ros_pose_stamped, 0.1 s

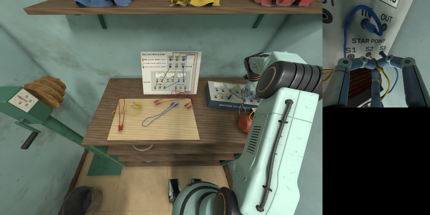R 502 -396 1014, -22 -50 -84, -38 -74 55, 7, tips 0 -9 130, 11 5 133, -12 5 132. Base. Camera 47 209 1521, 60 -1 -80, -1 -100 0
pose: {position: {x: 0.5021, y: -0.3959, z: 1.0137}, orientation: {x: 0.933, y: -0.221, z: -0.052, w: 0.280}}
gripper: {position: 0.0071}
thumb: {thumb_x: 0.0000, thumb_y: -0.0091, thumb_z: 0.1297}
index: {index_x: 0.0115, index_y: 0.0047, index_z: 0.1325}
middle: {middle_x: -0.0122, middle_y: 0.0051, middle_z: 0.1324}
base: {forward: 0.0000, left: 0.0000, turn_left: 0.000}

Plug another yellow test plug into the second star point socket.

pose: {position: {x: 0.5022, y: -0.3958, z: 1.0088}, orientation: {x: 0.933, y: -0.221, z: -0.052, w: 0.280}}
gripper: {position: 0.0000}
thumb: {thumb_x: 0.0000, thumb_y: -0.0074, thumb_z: 0.1291}
index: {index_x: 0.0015, index_y: 0.0017, index_z: 0.1256}
middle: {middle_x: -0.0029, middle_y: 0.0026, middle_z: 0.1265}
base: {forward: 0.0001, left: 0.0000, turn_left: 0.000}
